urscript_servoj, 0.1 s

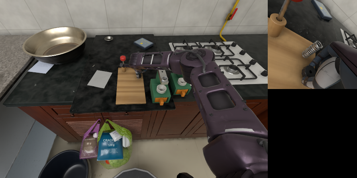R joints 88 22 -115 66 58 -60 91, 652 -150 27, -1 -1 -100, 88 -48 0, 12, tips 13 21 104, 13 55 105, 5 36 60, -8 34 54, -18 33 48. Torso joints 665. Base. Head -11 50. Camera 127 -16 541, 63 -12 -77, -19 -98 0
servoj([1.5297, 0.3822, -2.0109, 1.1533, 1.0055, -1.0450, 1.5838])
rq_move(217)
set_thumb([0.013, 0.021, 0.104])
set_index([0.013, 0.055, 0.105])
set_middle([0.005, 0.036, 0.060])
set_ring([-0.008, 0.034, 0.054])
set_little([-0.018, 0.033, 0.048])
set_torso([0.665])
set_base([0.000, 0.000, 0.0000])
set_head([-0.1911, 0.8737])

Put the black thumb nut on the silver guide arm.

servoj([1.5653, 0.4021, -1.9982, 1.1947, 1.0216, -1.0719, 1.5660])
rq_move(255)
set_thumb([0.014, 0.034, 0.101])
set_index([0.015, 0.044, 0.102])
set_middle([0.005, 0.036, 0.057])
set_ring([-0.008, 0.034, 0.052])
set_little([-0.017, 0.033, 0.047])
set_base([0.000, 0.000, -0.0001])
